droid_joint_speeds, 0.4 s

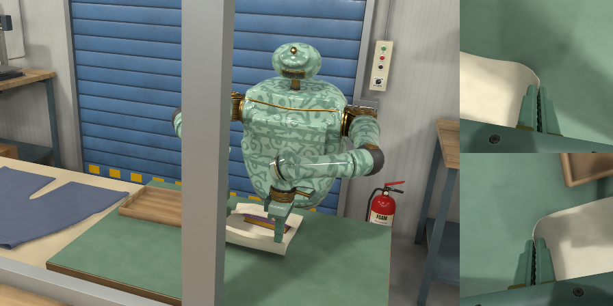R joints 105 15 -98 63 -117 105 106, 610 -101 88, 1 -1 -100, -100 1 -1, 2. L joints 97 15 -82 64 -135 115 100, 610 98 84, 1 0 -100, 100 0 1, 2. Torso joints 270. Base. Camera 1675 327 745, -88 -32 -36, -35 94 4

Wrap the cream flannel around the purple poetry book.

[0.28, 0.38, 0.13, 1.00, 0.03, 0.24, 0.50, 1.00, 0.16, 0.34, 0.10, 0.95, 0.04, 0.35, 0.43, 1.00, 0.001, 0.000, 0.000, 0.000]
